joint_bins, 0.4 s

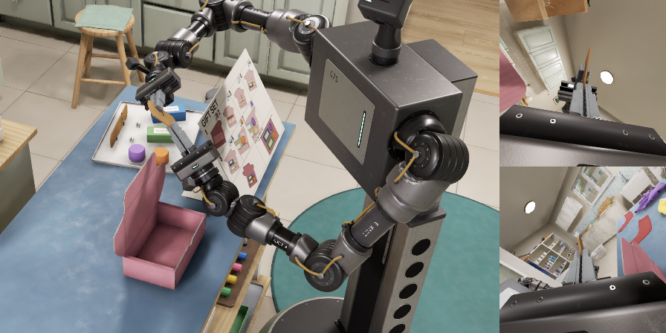R joints 58 73 -72 116 6 29 -65, 531 -234 362, 35 93 8, 74 -23 -63, 2. L joints 24 -8 -54 87 4 25 -106, 501 -203 315, 36 -66 66, -74 22 63, 2. Torso joints 792. Base. Camera 1001 1154 1365, -37 -69 -62, -91 42 7

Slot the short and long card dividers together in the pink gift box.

128 129 128 128 128 128 129 41 128 128 128 128 128 128 128 0 128 128 128 128
